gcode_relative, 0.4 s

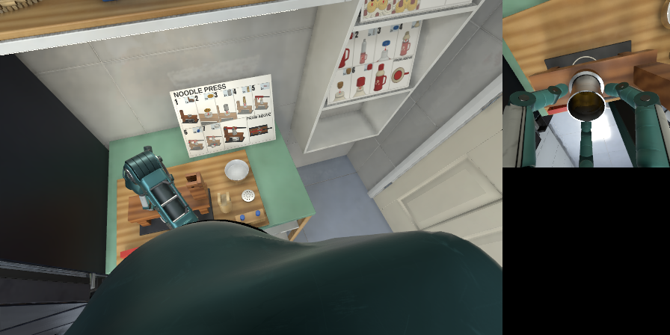R 494 116 201, 0 0 -100, -83 -56 0, 65, tips 0 -41 152, 35 20 152, -36 21 153. Base. Camera 89 -30 890, 44 -22 -87, -45 -89 0

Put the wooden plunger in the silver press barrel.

G91 G1 X-0.4 Y-2.3 Z26.5 A0.2 B-1.2 C-0.5 S66.4
M100 (thumb) 0.0 -0.9 1.0
